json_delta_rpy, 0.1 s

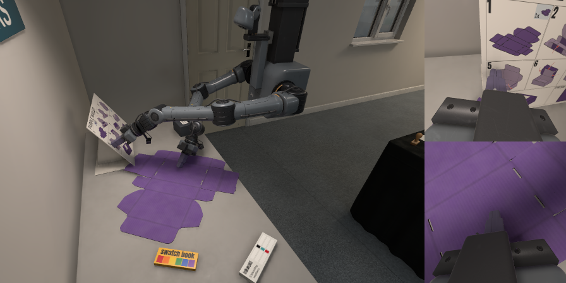R 562 154 21, 53 40 -75, 60 -80 0, 0. L 854 74 149, 83 -15 -54, -18 -98 0, 0. Base. Camera 659 1065 760, -24 -80 -55, -96 27 2

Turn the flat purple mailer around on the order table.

{"left": {"position": {"x": -3.3, "y": -0.1, "z": -1.3}, "grip": 0.05}}
